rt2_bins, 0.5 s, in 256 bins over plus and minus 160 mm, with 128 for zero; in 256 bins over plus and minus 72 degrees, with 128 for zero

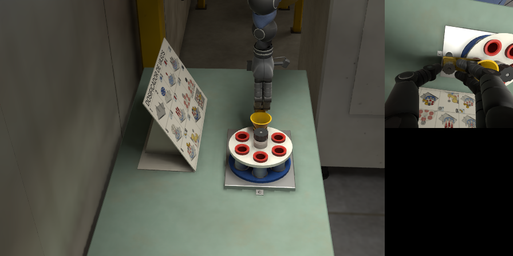R 633 -273 975, 0 0 -100, -15 99 0, 30, tips 0 -27 177, 15 25 178, -15 25 178. Base. Camera 567 1258 2009, 15 -79 -60, -99 -17 -3

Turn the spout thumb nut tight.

0 128 128 128 128 128 219 204 128 128 128 128 129 128 128 128 128 128 128 128
